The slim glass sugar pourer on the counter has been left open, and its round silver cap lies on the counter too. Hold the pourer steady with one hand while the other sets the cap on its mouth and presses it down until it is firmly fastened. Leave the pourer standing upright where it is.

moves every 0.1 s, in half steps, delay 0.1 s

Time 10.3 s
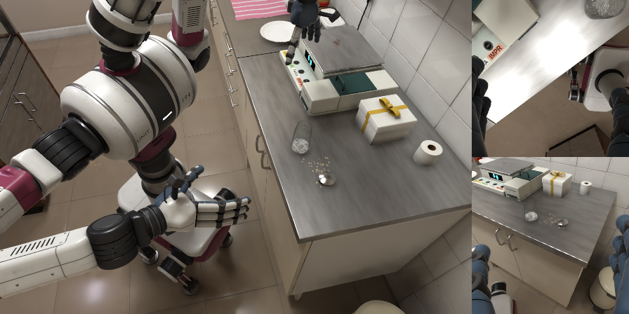C553 R484641336572532562567492427126t500425645i523574647m500574647r477574647e366617279 L543637461500600500445500417126t500576645i523426647m500426647r477426647e474560427

hold
Li500498499r500498499
Li500490495r500490495
Li500486493r500486493
Li500480489r500480489
Li500485491r500485491
Li500487491r500487491
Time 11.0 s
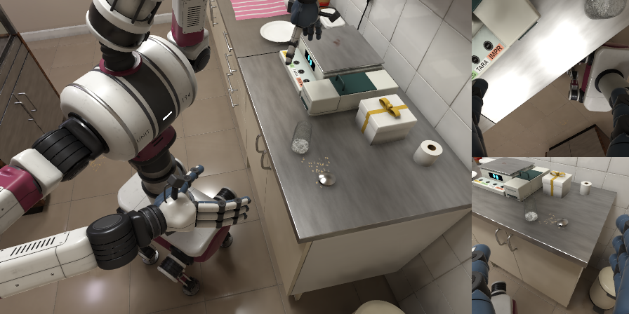C553 R484641336572532562567492427126t500425645i523574647m500574647r477574647e366617279 L543637461500600500445500417126t500576645i523412640m500426647r477412640e474560427

Li500491493r500491493
hold
Rt500501500i500499500m500499500r500499500 Lt500499500m500501500
R507506511501502498500t500509500i500491500m500491500r500491500 L503508490498500499500t500491500m500509500
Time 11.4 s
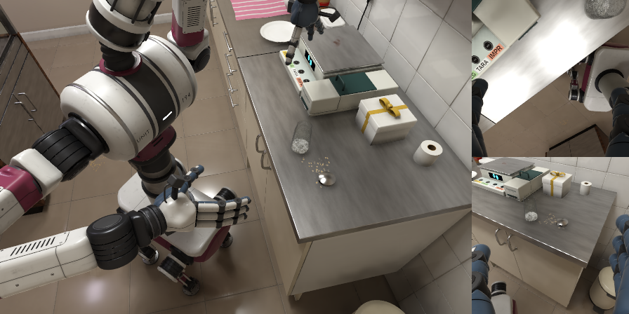C553 R484641336572532562567492427126t500425645i523574647m500574647r477574647e366617279 L543637461500600500445500417126t500576645i523399630m500426647r477399630e474560427

R518514525501506498500t500512500i500488500m500488500r500488500 L506518474t500488500m500512500e498502496
R531524544504508498500t500511499i500489499m500489499r500489499 L512532455497500495500t500489500m500511500e496502492
R542530559505512497500t500508499i500490499m500490499r500490499 L519542440495500493500t500491499m500511499e495502493
R546538570507514495500t500507500i500489500m500489500r500489500 L521550429494500492500t500493500m500511500e499498504
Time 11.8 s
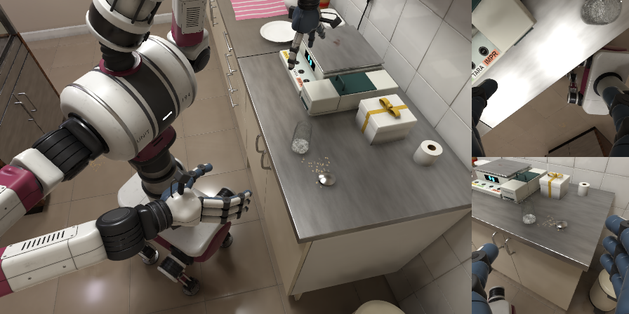C553 R488644341574530560565492424109t500435645i523562647m500562647r477562647e371615278 L545641455502600499445500417110t500565645i523398630m500438647r477398630e474560425

R548542577507514495500t500506500i500495500m500495500r500495500 L522554424494500492500t500494500m500511500e502498504
R548544580507514495500t500507500i500495500m500495500r500495500 L522554421495500491500t500494500m500511500
R545546580507514495500t500507500i500497500m500497500r500497500 L522554421493500489500t500493500m500505500
R544546581508514496500t500505501i500494500m500494500r500494500 L522556421492500491500t500492499m500505500e517504499
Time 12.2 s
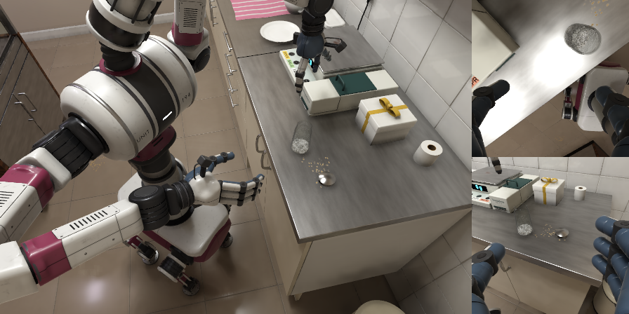C553 R498652356581525554557494418093t500443645i523553647m500553647r477553647e394611277 L549652439508600495445500417090t500558646i523398630m500451647r477398630e475561424

R543546583507512495500t500500499i500498500m500498500r500498500 L522554421492500491500t500491499e522504502
R540548586507512495500t500502499 L523554423492500491500t500499500m500502500
R537550583507512495500t500511499i500494500m500494500r500494500 L522556421493500489500t500494501i500501501m500516499r500501501
R534550581505510497500t500502500i500501500m500501500r500501500 L522558421493500489500t500499500i500500499m500501500r500500499
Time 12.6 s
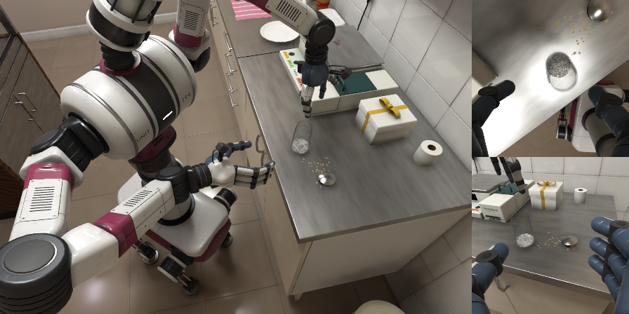C553 R507662374586520547549496413086t500446645i523549647m500549647r477549647e425614283 L554664423514599491445500417078t500550645i523398630m500455647r477398630e479563421

R533550582504508495500 L522556424492500491500t500496500e538518492
R531552584504508495500 L522556424494500492500t500497499e541518495
R529554584504508498500 L523556423494500492500e540526484
R525550579504508498500 L521556426492500491500i500498498r500498498e535530477
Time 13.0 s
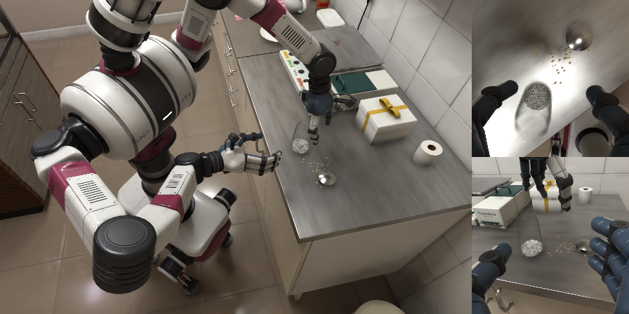C553 R514671389589516542543498410082t500449645i523549647m500549647r477549647e450627297 L558674408520597487445500417073t500548645i523401632m500458647r477401632e486568417

R520544572504506498500 L517552433494500492500e532530477
R517538561501504498500 L515542445495502493500i500498498r500498498e527528481
R513530547501504498500 L513532456495502493500
R507520529 L508522472i500498498r500498498
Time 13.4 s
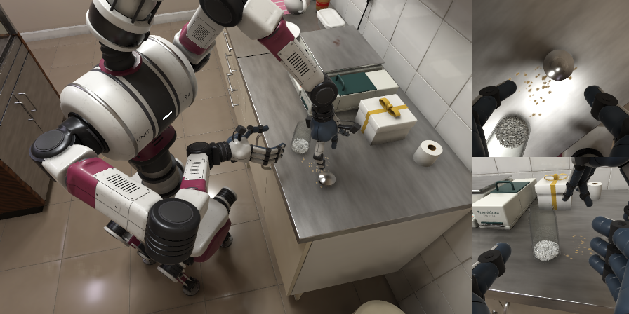C553 R520682406591514538538500408084t500448645i523550647m500550647r477550647e464640312 L562687392525595483444500417072t500546645i523403634m500456647r477403634e493575412

R503508513
hold
Li500496496r500496496
hold
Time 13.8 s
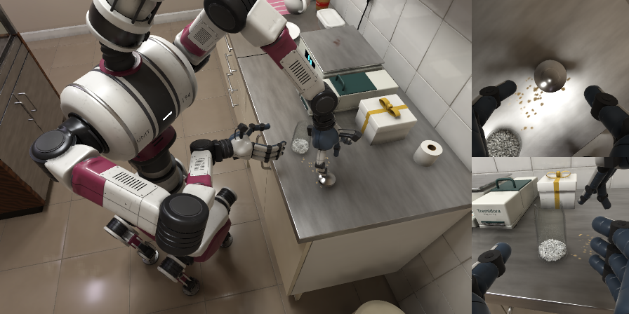C553 R521685410592513537537500407084t500448645i523550647m500550647r477550647e466643317 L563689388527595482444500417072t500546645i523405635m500456647r477405635e494577411

R509510502 L500508500i500495496r500495496
R522526508 L501520498
R540540515 L503538497
R557548522 L504550495i500496496r500496496
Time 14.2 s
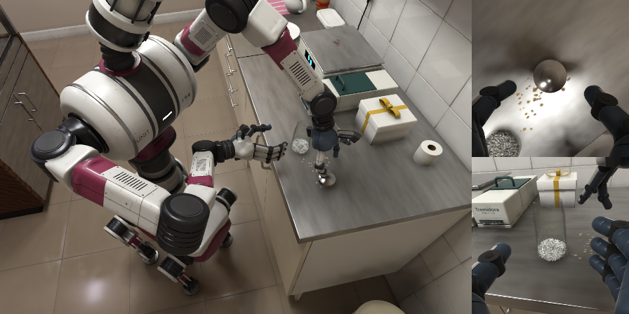C553 R523687411592513537537500407084t500448645i523550647m500550647r477550647e466645318 L563691388527595482444500417072t500546645i523402634m500456647r477402634e496577411

R565548526 L501554496i500496497r500496497
R565538526 L501550496
R556524524499500502500 L501540498
R546514520 L501532498
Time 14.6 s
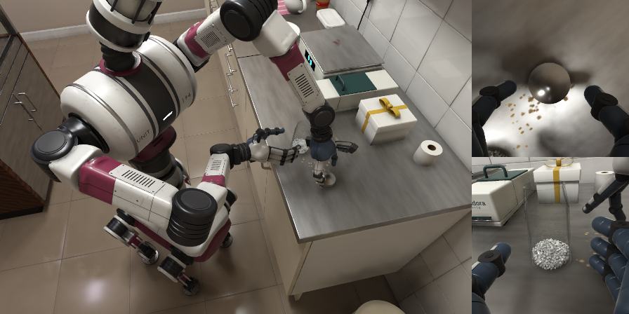C553 R536697416592513537537500407084t500448645i523550647m500550647r477550647e469651325 L564702387527595482444500417072t500546645i523399631m500456647r477399631e503583411

R534508515 L500524500
R524504509 L500516500
R513500503 L498508499
R504500501
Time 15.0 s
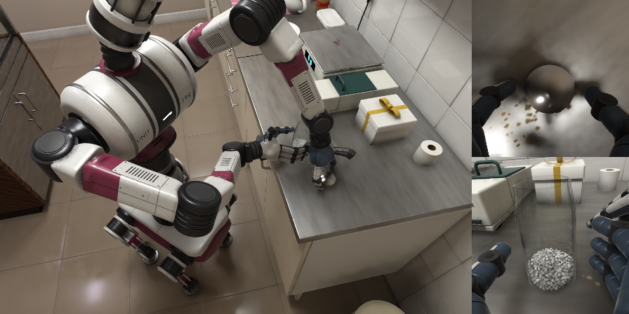C553 R544699419592514537537500407084t500448645i523550647m500550647r477550647e471653331 L564707387527595482444500417072t500546645i523398629m500456647r477398629e507586412

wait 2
Rt500501500i500499500m500499500r500499500 L502500501t500499500m500501500
Rt500505500i500495500m500495500r500495500 Lt500495500m500505500
hold
Ri500495500m500495500r500495500 Lt500495500m500505500
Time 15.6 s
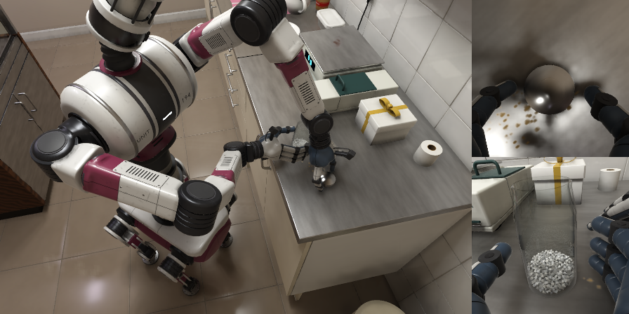C553 R544699419592514537537500407082t500449645i523549647m500549647r477549647e471653331 L564708387527595482444500417070t500545645i523397629m500457647r477398629e508586412

Ri500495500m500495500r500495500 Lt500495500m500505500
Ri500495500m500495500r500495500 Lt500495500m500505500
Rt500502500i500495500m500495500r500495500 Lt500495500m500505500
Rt500503500i500495500m500495500r500495500 Lt500495500m500505500
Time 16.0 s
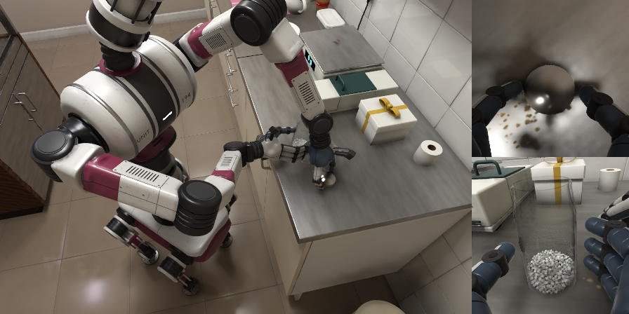C553 R544699419592514537537500407072t500453645i523543646m500543646r477543646e471653331 L564708387527595482444500417058t500539645i523397629m500463647r477398629e508586412

Rt500504500i500495500m500495500r500495500 Lt500495500m500505500
Rt500504500i500495500m500495500r500495500 Lt500495500m500505500
Rt500504500i500495500m500495500r500495500 Lt500494499i500501501m500510498r500501501
Rt500505500i500495500m500495500r500495500 Lt500482496i500505504m500529491r500505504
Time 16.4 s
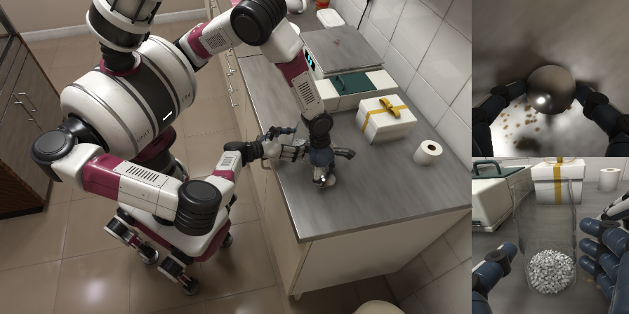C553 R544699419592514537537500407063t500456645i523537647m500537647r477537647e471653331 L564708387527595482444500417051t500535645i523397629m500467647r477398629e508586412

Rt500505500i500495500m500495500r500495500 Lt500470490i500506505m500544480r500506505
Rt500500499i500495500m500495500r500495500 Lt500467488i500506505m500546477r500506505
Ri500495500m500501500r500501500 Lt500465487i500506505m500547476r500506505
Rt500509499i500497500m500497500r500497500 Li500506505r500506505
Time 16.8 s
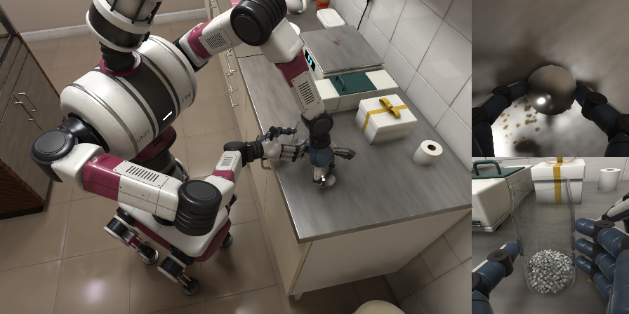C553 R544699419592514537537500407058t500458645i523533647m500533647r477533647e471653331 L564708387527595482444500417047t500534644i523403634m500470646r477403634e508586412

Rt500524496i500492498m500491498r500491498 Lt500467488i500507505r500507505
Rt500535491i500486496m500483496r500483496 Li500506504r500506504
Rt500534490i500483496m500482496r500482496
Rt500534489i500481495m500480495r500480495 Li500504502r500504502
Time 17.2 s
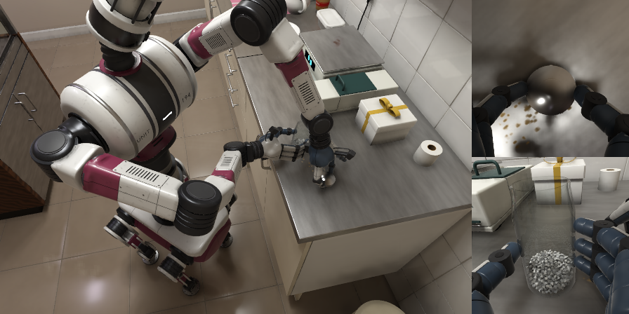C553 R544699419592514537537500407055t500460645i523532647m500533647r477533647e471653331 L564708387527595482444500417046t500533644i523409639m500470646r477409639e508586412

Rt500534490 Li500504502r500504502
Li500504502r500504502
Li500505502r500505502
hold
L500490500i500505502r500505502
L500476500
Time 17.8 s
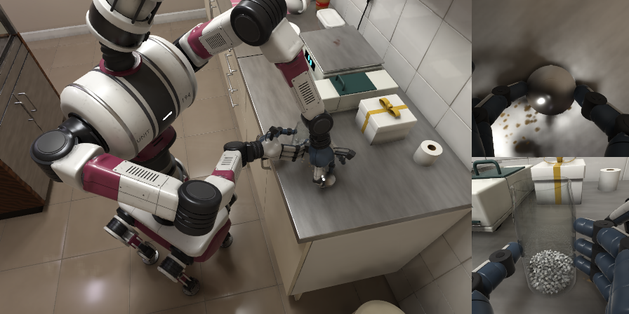C553 R544699419592514537537500407054t500461644i523532647m500533647r477533647e471653331 L564708387527595482444500417046t500533644i523419643m500470646r477419643e508586412

L497456503500498500500
L498436506
R500502500 L497420513500496500500
L493414520500492500500
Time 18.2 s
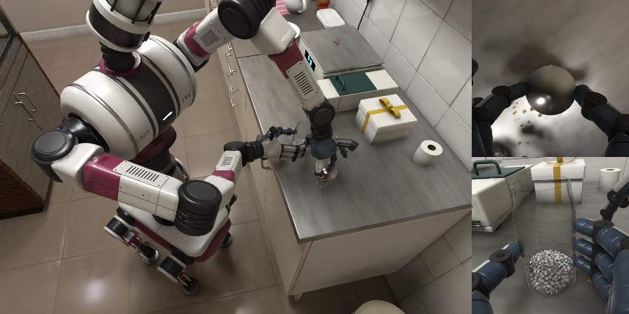C553 R544699419592514537537500407054t500461644i523532647m500533647r477533647e471653331 L564697388527594482445500416046t500533644i523421644m500470646r477421644e501581411

L493416530500490500500e442454514
L491420539500488500500e447456523
R500504500 L489430548502486501500e454458530
L486442554502484501500e458466528
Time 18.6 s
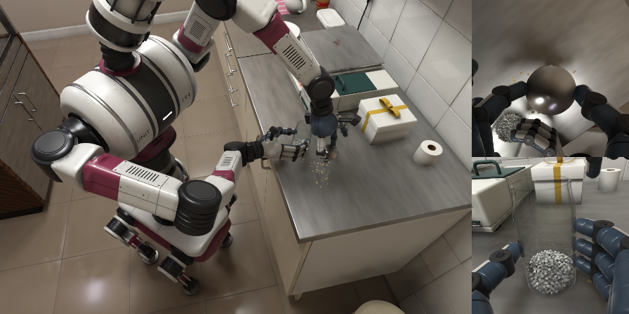C553 R544699419592514537537500407054t500461644i523532647m500533647r477533647e471653331 L562679395529594484452500412046t500533644i523421644m500470646r477421644e489571414

L489458548500484500500e466476519
L492474538500488500500e472486508
L495486525502492501500e485492503
hold
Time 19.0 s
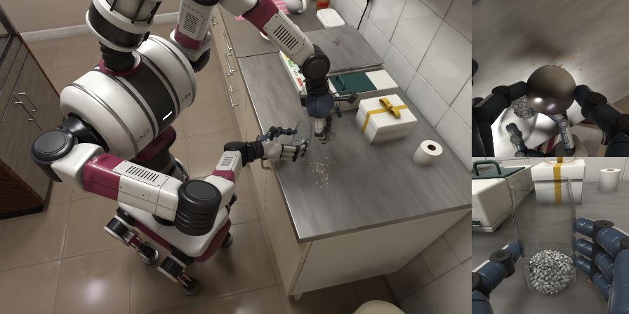C553 R544699419592514537537500407054t500461644i523532647m500533647r477533647e471653331 L560671404530594487461500408046t500533644i523421644m500470646r477421644e482565419

L500500503
hold
hold
L493500512
L478500529
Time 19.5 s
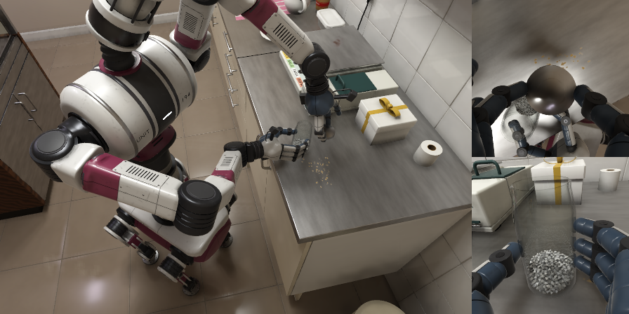C553 R544699419592514537537500407054t500461644i523532647m500533647r477533647e471653331 L559671405530595488462500408046t500533644i523421644m500470646r477421644e481565419

L464500549
L453502562
L453508562
L462516552
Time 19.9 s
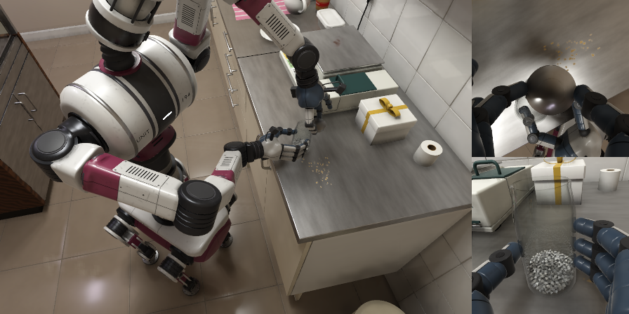C553 R544699419592514537537500407054t500461644i523532647m500533647r477533647e471653331 L552671414530595487462500408046t500533644i523421644m500470646r477421644e478560427

L477524530
L493528512
L499524502
L500518500
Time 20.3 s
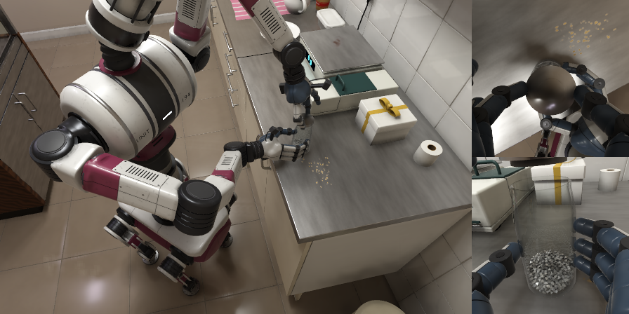C553 R544699419592514537537500407054t500461644i523532647m500533647r477533647e471653331 L547675422530595487462500408046t500533644i523421644m500470646r477421644e480558435

L500512500
hold
hold
hold
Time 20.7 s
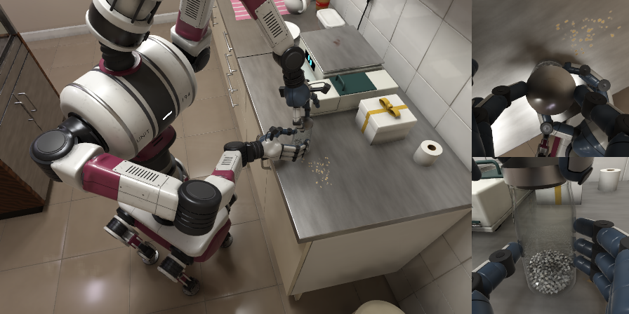C553 R544699419592514537537500407054t500461644i523532647m500533647r477533647e471653331 L547678422530595488462500408046t500533644i523421644m500470646r477421644e483559435

L500504500
L501508498
L503512500
L502516501
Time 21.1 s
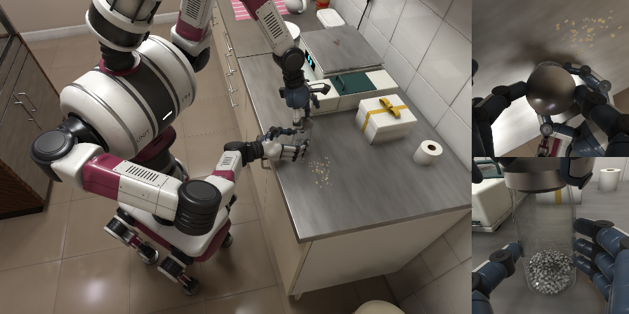C553 R544699419592514537537500407054t500461644i523532647m500533647r477533647e471653331 L547679422530595488462500408046t500533644i523421644m500469646r477421644e484559435

L500518500
L500518500
hold
L502516501502500501500
hold
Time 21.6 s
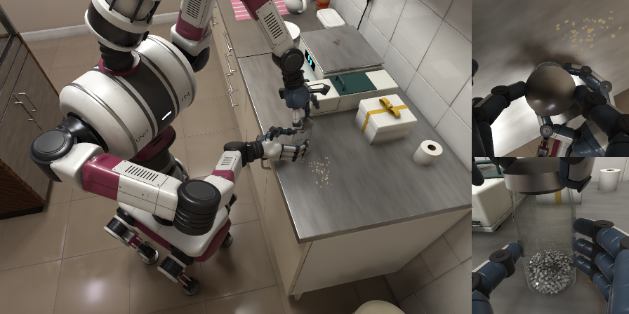C553 R544699419592514537537500407054t500461644i523532647m500533647r477533647e471653331 L547679422531594487462500408046t500533644i523421644m500469646r477421644e485559436

hold
L500510500
L500502500
L500500500
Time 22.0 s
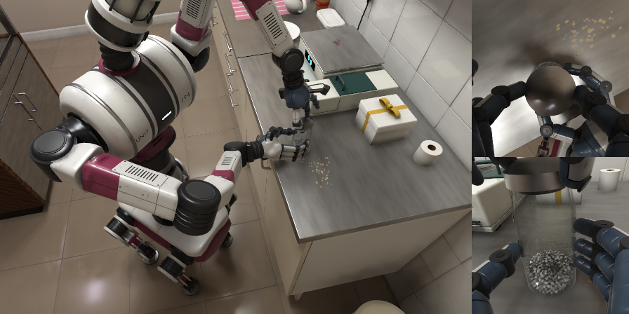C553 R544699419592514537537500407054t500461644i523532647m500533647r477533647e471653331 L547679422531594488462500408046t500533644i523421644m500469646r477421644e485559436

L500498500
hold
Ri500480494
L500498500
